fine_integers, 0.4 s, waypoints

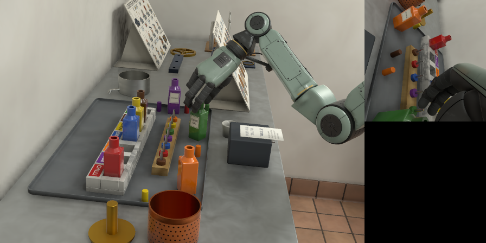R 611 -298 118, 38 -25 -89, 54 84 0, 49, tips 20 22 149, 31 89 150, 8 90 150, -13 48 79. Base. Camera 567 943 594, 7 -91 -40, -99 -10 6
61127,-29844,11837,7611,25746,-1829,4856,1952,2197,14888,3098,8940,14993,808,8986,14993,-1345,4817,7935,0,0,0

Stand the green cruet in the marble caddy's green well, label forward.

61127,-29844,8637,7566,25740,-1834,3560,1961,2842,14890,3098,8155,14994,806,8200,14993,-1347,4810,7888,-75,0,-1
